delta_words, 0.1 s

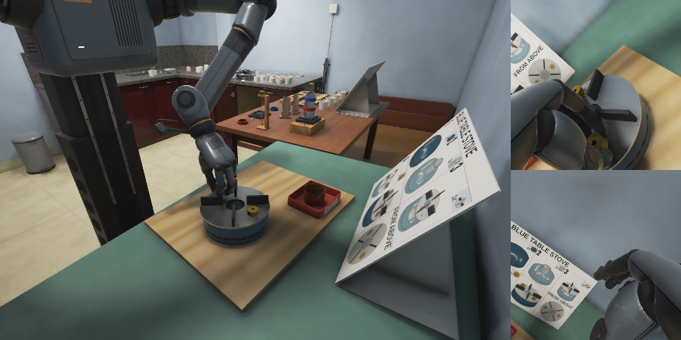R 70 -134 503, 0 100 0, 83 0 -56, 96, tips 17 -13 122, 29 106 123, 6 107 125, -18 107 121. L -96 340 531, 2 100 1, -69 1 72, 15, tips 18 -31 123, 25 -62 124, 6 -63 124, -13 -40 60. Camera 424, 0 47 88, 100 1 0

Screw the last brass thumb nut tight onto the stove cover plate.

R down 1 tipaway 0 L away 1 cw 31 tipleft 1 close 15t500482494i499509497m500508497r500499497
